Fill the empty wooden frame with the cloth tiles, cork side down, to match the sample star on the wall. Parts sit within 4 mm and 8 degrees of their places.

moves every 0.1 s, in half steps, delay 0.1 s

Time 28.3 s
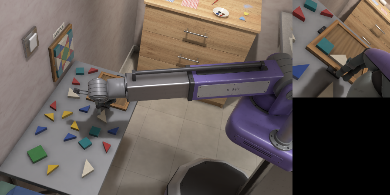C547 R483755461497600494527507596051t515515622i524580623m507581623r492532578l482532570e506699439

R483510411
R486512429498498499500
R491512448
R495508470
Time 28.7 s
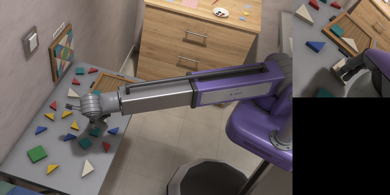C547 R479757442498600492526508596051t515515622i524580623m507581623r492532578l482532570e502701424

R499502488
R501500498
R502498501
hold
R502500501
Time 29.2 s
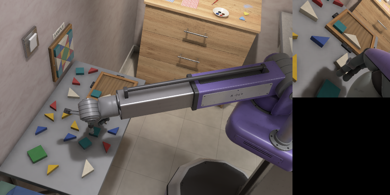C547 R479758439498600492526508596051t515515622i524580623m507581623r492532578l482532570e501702421

R502514501
R502526501
R500532500
R500528500t500501500i500502500m500498500
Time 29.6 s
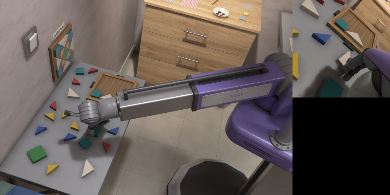C547 R479762439498600492526508596051t515515622i524580623m507581623r492532578l482532570e501705421

R502520501t500505500i500498500m500494500
R502510501t500508500i500494500m500491500
Rt500509500i500491500m500495500
Ri500492500m500495500
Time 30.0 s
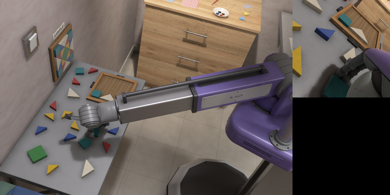C547 R479766439498600492526508596041t515520622i524577623m507574623r492532578l482532570e501709421

R502498501t500500499i499497499m500497499
Rt501508497i499494499m499493498r500499496l501499497
Rt502517494i498491498m499490496l502499496
Rt502518495m499491497r500499496
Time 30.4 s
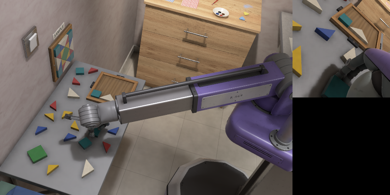C547 R479766439498600492526508596037t515521622i524573623m506572623r492531577l482532570e501709421

Rt502519495i499489498m500489497r500499496l502500496
Rr500499496l501500496
Rr500499496
Rt501519495r500499496l501499496
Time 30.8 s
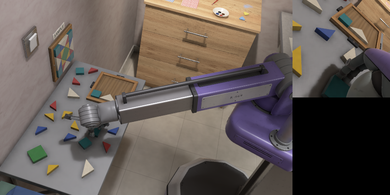C547 R479766439498600492526508596035t515522621i523572623m506571622r492530573l483531564e501709421

Rr500499496l501500496
hold
R502490501r500499496l500500497
R502474501r500500496l500500498
R507458508
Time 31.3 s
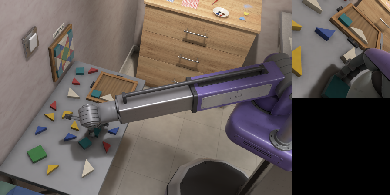C547 R479766439498600492526508596034t515522621i524572623m506571622r492529568l484531559e501709421

R513452523r500500497
R526460547
R539478568
R547492582
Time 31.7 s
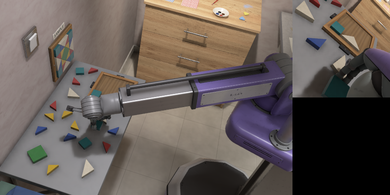C547 R480758442498600492526508596034t515522621i524572623m506571622r492529565l483531557e503701425

R552498591
R555498596502498499500
R556498598
R554498593
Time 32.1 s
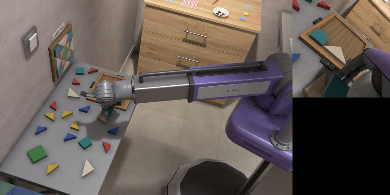C547 R491757462498600492525509596034t515522621i524572623m506571622r492528565l483531557e514700441

R550498585502500499500
R542502571
R530508552
R518508532
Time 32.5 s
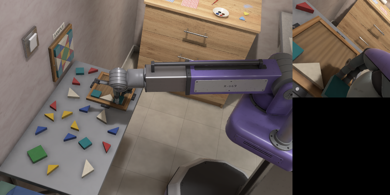C547 R501757480498600492524508597034t515522621i524572623m506571622r492528565l483531557e524700455

R508504514
hold
hold
hold
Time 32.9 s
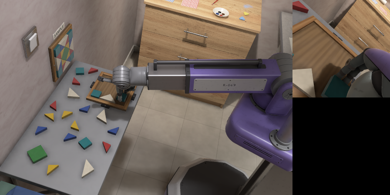C547 R504758484498600493525508597034t515522621i524572623m506571622r492528565l483531557e526702459

R502508499
R502518501498500501500
R501522502
R501520502
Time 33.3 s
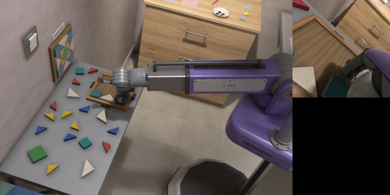C547 R504761484498600492525508597034t515522621i524572623m506571622r492528565l483531557e526703459

R502512499
R502506499
R503502495
R502500491t501515497i499493499m500492498
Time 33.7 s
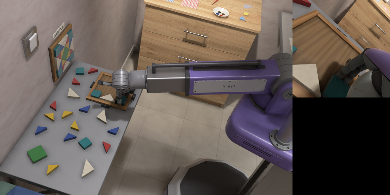C547 R503764483498600492525508597034t515522621i524572623m506571622r492528565l483531557e526706459

R502498493t500505499i500498500m500497499r500500499
R501500498t500499500i500501500m500501500r500500501
Rr499500500
Rt500499500i500501500m500501500r500500499
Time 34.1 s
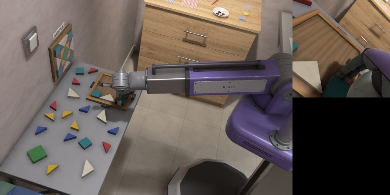C547 R503764482498600492525508597037t515520621i524573623m506573623r492528565l483531557e526706458

R502498501i500501500m500501500r500500499
Rt500497500i500503500m500503500
Rt500496500i500503500m500503500
Rt500497500m500504500r500500502l500500502
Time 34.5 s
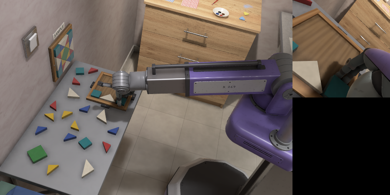C547 R504764482498600492525508597041t515519621i524575623m506575623r492528565l483531557e526706458

Ri500502500r500500505
R502490501i500502500m500502500r499502509l499501507
R502474501l500500508
R500462492t500497500i500504500m500504500r499502507l499501509
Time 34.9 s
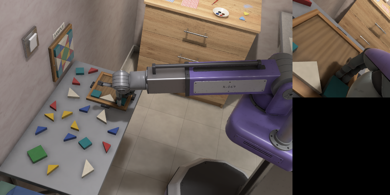C547 R504763482498600492525508597046t515517621i524578623m507578623r492529572l483531561e526706458

R493454477500494500500t500494500i500507500m500506500l500501508
R487460454502486499500i500506500r500501503l500501502
R479476429502480499500l500501502
R474492410502476499500l500501502
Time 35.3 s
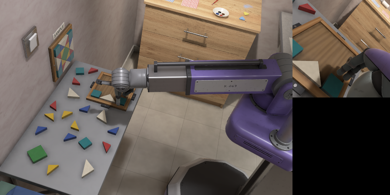C547 R501755476499600493518507598057t515511621i524584623m507584623r491531578l482532568e526699453

R470498398502472499500
R469498392502470501500
R469498392502470501500l500500501
R468498391502470501500
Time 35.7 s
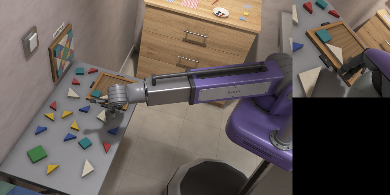C547 R495754454501600495499505600058t514511621i524584623m507584623r492531578l482532570e524699435

R469498392502470499500
R469498394501470502500
R469498392501470502500
R469500392501470502500
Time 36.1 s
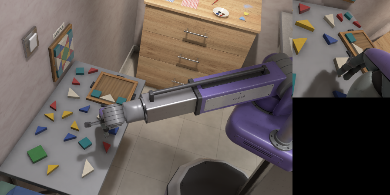C547 R488754432501600498477503597058t514511621i524584623m507584623r492531578l482532570e521700416

R469502392501470502500
R470506396501470502500
R472508404501474502500
R477512419501478502500
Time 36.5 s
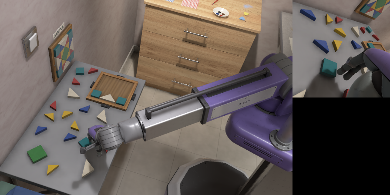C547 R481756409501600500457501590058t514511621i524584623m507584623r492531578l482532570e519701398

R484512444501484502500
R492510465501488502500
R498504486
hold
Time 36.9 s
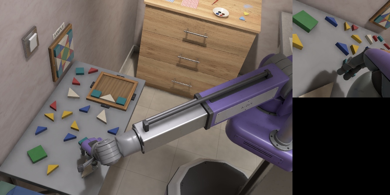C547 R478758398500600501447499585058t515511621i524584623m507584623r492531578l482532570e518704388

hold
R500514500
R502530499498500501500
R502534499
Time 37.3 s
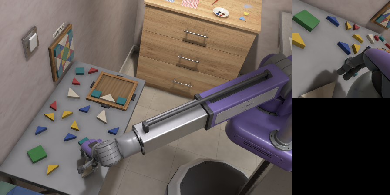C547 R478759398500600501447499585058t514511621i524584623m507584623r492531578l482532570e518705387

R502526501i500497500m500498500
R501518502t501503500i500493500m500495500
R501512502t500507500i500490500m500491500
Rt500510500i500494500m500489500
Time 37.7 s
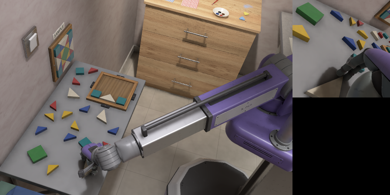C547 R478766398500600500447500585054t515512621i524580623m507581623r492531578l482532570e518710387

Rt500509500i500495500m500495500
R502498499t500497500i499500500m500495500
Rt501497500i499498500m500499500
Rt501503499i499495500m500496499r500499497l501500499
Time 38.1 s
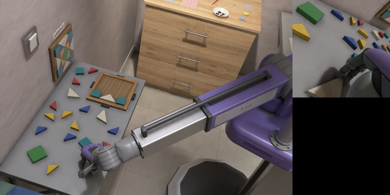C547 R478766398500600500447500585044t515516622i524576623m506573623r492531578l482532570e518711387

R501498502t501512498i499493499m500494498r500499496l501499496
Rt501514498i500493499m500494498
Rt501515497i499490498m500492498r500499496l502499496
Ri499489499r500499496l502500496
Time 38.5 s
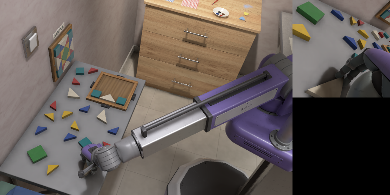C547 R478766398500600500447500585038t515519621i524575623m506569622r492531575l483531566e518711387

Ri498488499r500499496l501500496
Rm500496500r500499496l501499496
Rr500499496l500499496
R502490501t501513497r500499496l500499496
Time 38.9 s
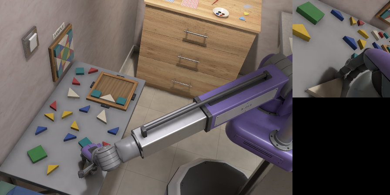C547 R478766398500600500447500585036t515519621i524574623m506566622r492529572l484531562e518711387

R502474501m500497499r500499496
R501460510r500499496l500501498
R502452529500502500500
R503460553r500500497
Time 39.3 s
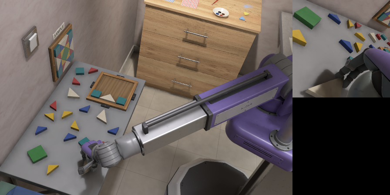C547 R478761399500600500447500585035t515519621i524573623m506566622r492528567l483531557e518707388

R504478578500504500500
R505494594500504500500
R504498607500506500500r500501498
R503498612501506502500
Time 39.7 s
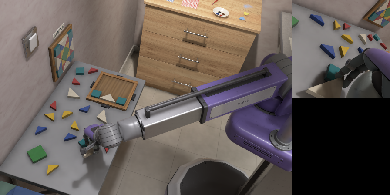C547 R478757413500600500450500586035t515519621i524573623m506566622r492528565l483531557e519702401

R504498613
R504498615501504502500
R506498613501506502500
R506500613
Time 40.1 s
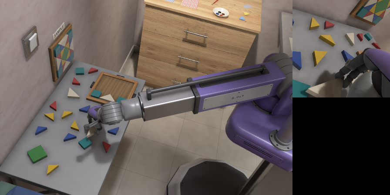C547 R479757439499600499453500588035t515520621i524573623m506566622r492529565l483531557e520702420

R504500613500504500500
R503498612500506500500
R504496613502506501500
R506498615502506501500
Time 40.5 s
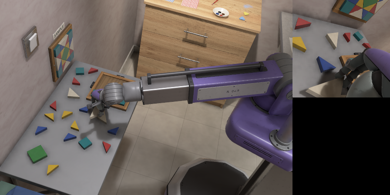C547 R479757460499600499455501590035t515520621i524573623m506566622r492529565l483531557e520702440

R506498613501506502500
R505498611501506502500
R504498613
R505498609502504501500
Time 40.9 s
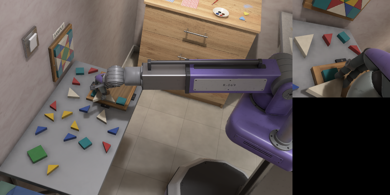C547 R480757483498600499459500591035t515520621i524573623m506566622r492529565l483531557e521702459

R504498601501506502500
R504500580
R505506559
R504508534
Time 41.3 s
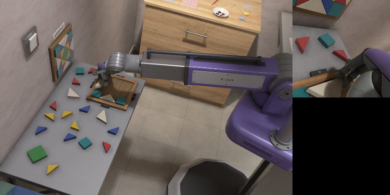C547 R481757504497600499462500592035t515520621i524573623m506566622r492529565l483531557e520703476

R502502514
Rt500513498i498489498m501498500r500500498
hold
R502498501
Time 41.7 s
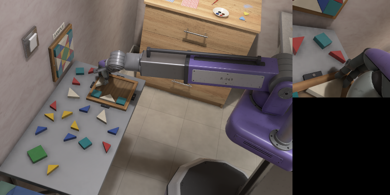C547 R481758508497600499462500592035t515520621i524573623m506566622r492529565l483531557e521704479

R502500501
R502510501502500501500
R502518499
R502518499
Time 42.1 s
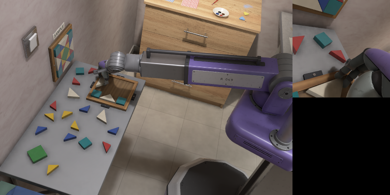C547 R481759508497600500462499592035t515520622i525573623m506567623r492529564l483531557e521705479

R502512501
R502508501
R501506502
R496504499
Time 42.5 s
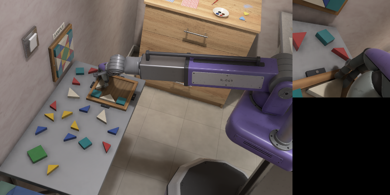C547 R481763508497600500462498592035t515520622i525573623m506567623r492529564l483531557e521708479

R493500496t501510498i498492499m501498499
R494500495t500503500i499497500m500499500r500500499
Rt500499500i500501500m500501500r500500501
Rr499500500
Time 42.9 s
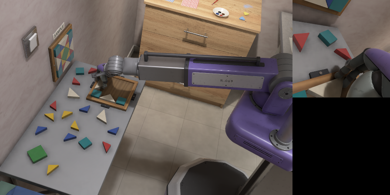C547 R479764507497600500462498592036t515519622i525573623m506567623r492529564l483531557e519709478

Rt500499500i500501500m500501500r500500499
Rt500499500m500502500r500500499
Rt500497500i499503500m500504500
Rt500494500i499507500m501511500r500500503l500500503
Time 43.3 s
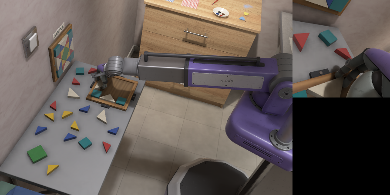C547 R479764507497600500462498592039t515518622i525575623m505567623r492529565l483531557e519709478

Rt500493500i498510499m501518500r499501507l500500504
Ri499506499m501513500r499501505l499500509
Rt500499500i500502500m500506500r499500503l500499508
R502490501i500499500r500501503l500501508
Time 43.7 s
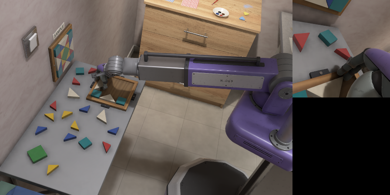C547 R479764507497600500462498592057t515511622i523584623m506583623r492529570l483531561e519709478

R502474501m500499500r500501503l500502506
R495460506t500503500i500497500m500497500r500502506l500502505
R483452513502504501500t501505500m500498500r499501503
R464462527504508501500t500501500m500499500r499501503
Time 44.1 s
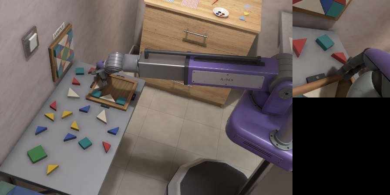C547 R479759508497600500462498592055t515512622i524582623m506583623r492531575l482532569e519705479

R447480538504512501500t500501500i500498500m500499500r500500501
R435496548506514500500t500506499i500496500m500496500r500499498l501500499
R426502555506516500500t500499500i500499500m500499500r500500499l501500500
R424506555506516500500t500499500i500501500r499500500
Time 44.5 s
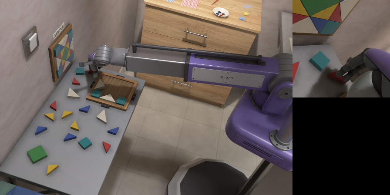C547 R466755517497600505470495595047t515517622i524578623m506580623r491531577l482532570e506702483

R432508551506516500500r500500501
R443510541506514500500i500502500
R461512530506510500500
R478508519
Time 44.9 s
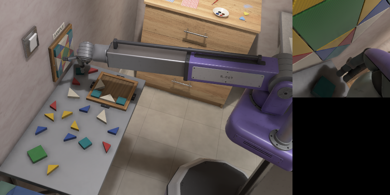C547 R452757526498600509481491598051t515515622i524580623m506580623r491531578l482532570e488705490

R492504509502502501500
hold
R504498499
hold
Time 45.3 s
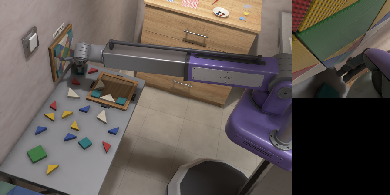C547 R450758528498599511483489598051t515515622i524581623m506580623r491531578l482532570e484707491

hold
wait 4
R504512499
R504528499
R502534499
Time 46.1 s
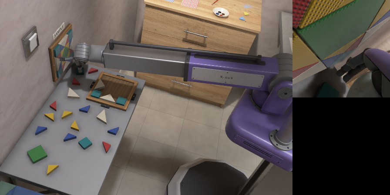C547 R450759528498599511482489598051t515515622i524581623m506580623r491531578l482532570e484708491

R500526500t500502500i500498500m500499500
R502516499t500505500i500495500m500495500
R502510501t500509500i500494500m500492500
R502504501t500508500i500495500m500495500
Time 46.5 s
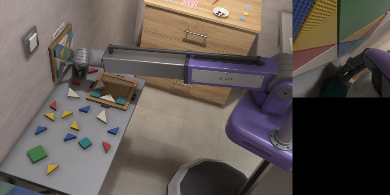C547 R450765528498599511482489598048t515516622i524579623m506579623r491531578l482532570e484713490

Rt500506500i500495500m500495500
Rt500494500i500495500m501500500
Rt500499500i500499500m500499500
Rt501508498i499497500m500496499r500500498l501500499
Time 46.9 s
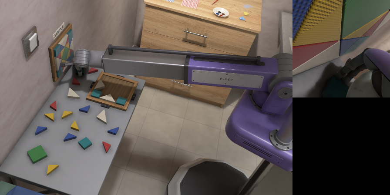C547 R450766528498599510482489598037t515521622i524574623m506574623r491531578l482532570e484714491

Rt502518496i499494499m499492498r500499496l501499497
Rt502521494i499490498m499490497l502499496
Ri499489498m500490497r500499496l502499496
Rt501520495i499487498m500488497r500499496l502500496
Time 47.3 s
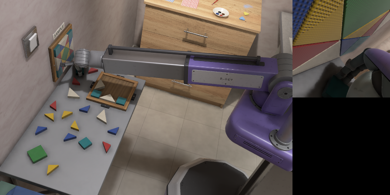C547 R450766528498599510482489598035t515523622i523573623m506573623r491531576l482531568e484714491

Rr500499496l501499496
Rt501520494r500499496l501499496
Ri499489498r500499496l501499496
R502490499
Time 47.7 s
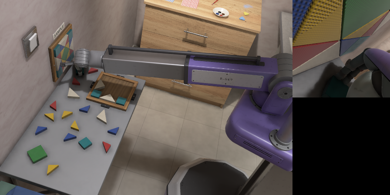C547 R450766528498599511482489598034t515522622i524571623m506572623r492529571l484530562e484714491

R504474499r500499496
R508460500500492500500
R516452497500478500500r500499496l500501499
R526458495500468500500
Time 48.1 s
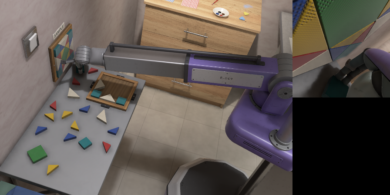C547 R451761527498599510478489597034t515522622i524571623m506572623r492528569l484530559e485710490

R537476491499462502500
R545492489499460502500r500500497l500501499
R550496487500460500500
R552498487500460500500
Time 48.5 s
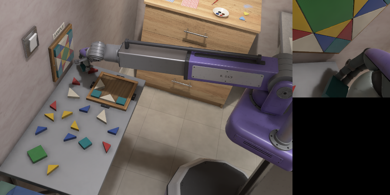C547 R457757526495599509456490589034t515522622i524571623m506572623r492528567l484530557e499706492

R553498489498460501500
R553498489498460501500
R552496487498460501500r500501498
R554496486499460502500
